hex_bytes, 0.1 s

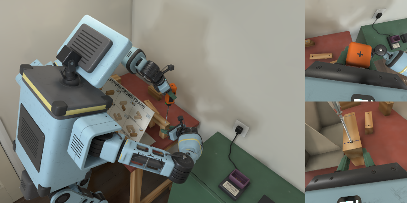R 159 1003 934, -58 50 64, 74 0 67, 37. L 164 742 943, 62 76 17, 26 0 -96, 42. Base. Camera 1072, 5 65 76, 100 -8 0

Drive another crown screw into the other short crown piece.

800800800800800800BFF7B67F7850800800800B5F800800800
